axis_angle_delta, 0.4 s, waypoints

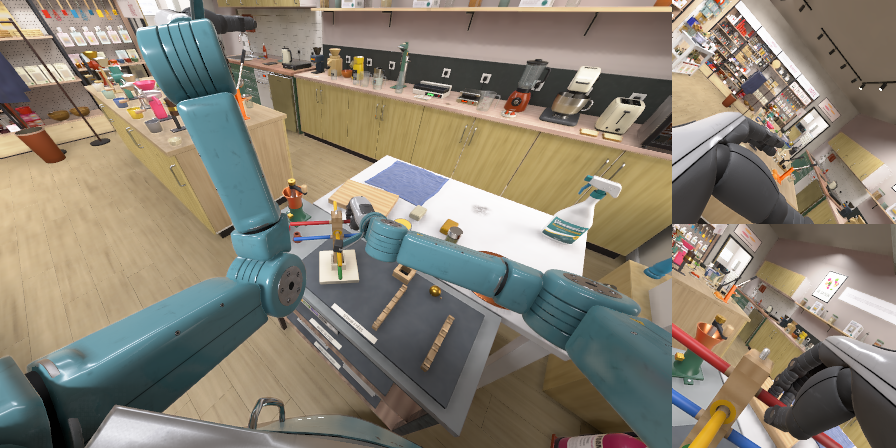R 571 24 237, 44 21 -87, 87 15 47, 6, tips 15 36 124, 24 57 125, 7 57 125. L 569 267 656, 99 -15 5, -15 -99 0, 96, tips 15 12 123, 21 -106 124, 4 -106 125. Base. Camera 102 10 672, 72 9 -69, 13 -99 0

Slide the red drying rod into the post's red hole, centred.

right position: 0.0 0.0 0.0; gripper: 1.2; thumb: 0.0 -0.4 0.0; index: 0.0 0.3 0.0; middle: 0.0 0.4 0.1
left position: 0.0 0.0 0.0
base: 0.0 0.0 0.0
